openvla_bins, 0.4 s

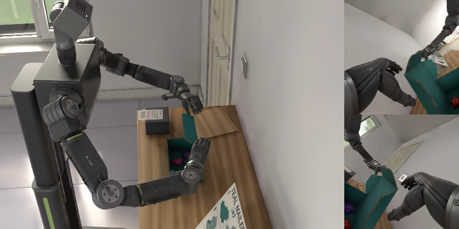R 104 144 1816, 23 3 97, 16 -99 -1, 74, tips 12 -4 105, 18 83 105, 3 82 106, -10 83 102, -24 83 89. L 88 3 2004, 33 92 -20, -23 29 93, 75, tips 13 4 104, 17 -83 105, 4 -83 105, -11 -83 102, -23 -83 88. Base. Camera 1397, -2 -80 -60

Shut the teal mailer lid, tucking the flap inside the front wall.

117 120 141 128 128 128 232 128 128 128 128 128 128 128 128 128 128 128 128 128 128 128 119 139 116 128 128 128 235 128 128 128 128 128 128 128 128 128 128 128 128 128 128 128 128 128 128
